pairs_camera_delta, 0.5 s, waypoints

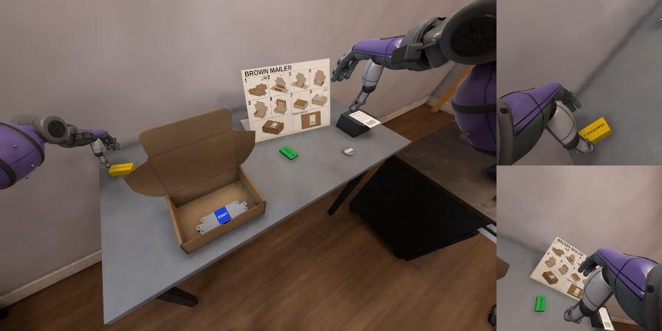R 222 -171 405, -6 40 91, -20 -90 38, 76, tips 14 1 124, 21 92 125, 4 92 125, -13 93 122. L -491 -37 639, 2 67 75, 16 74 -66, 70, tips 15 -4 125, 21 -89 126, 4 -90 126, -13 -91 122. Base. Head 0 49. Camera 1370, 0 -66 -75

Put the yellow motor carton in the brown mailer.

R: position x=+0 y=+1 z=+0 grip=+1 thumb thumb_x=+0 thumb_y=+0 thumb_z=+0 index index_x=+0 index_y=+0 index_z=+0 ring ring_x=+0 ring_y=+0 ring_z=+0 | L: position x=+2 y=+23 z=+28 rotation rx=-1.5 ry=+0.4 rz=-0.4 grip=-22 thumb thumb_x=+0 thumb_y=-11 thumb_z=+0 index index_x=+0 index_y=+11 index_z=+0 middle middle_x=+0 middle_y=+14 middle_z=+0 ring ring_x=+1 ring_y=+14 ring_z=+0 | base forward=+0 left=+0 turn_left=+0.0
